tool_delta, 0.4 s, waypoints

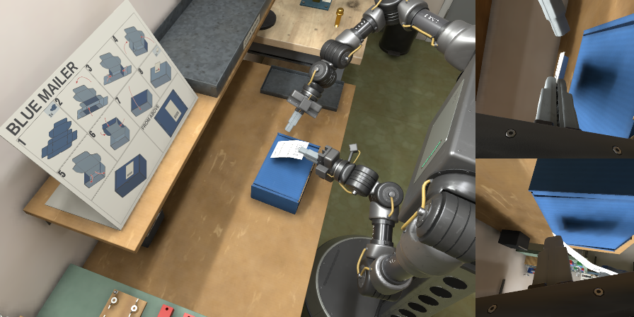R 176 932 818, -51 66 -55, 86 34 -39, 0. L 212 920 706, -72 19 66, 19 98 -8, 0. Base. Camera 1073, 0 80 59, 100 0 0

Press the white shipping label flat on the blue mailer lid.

R495501508 L500507501500500500499 B500500500
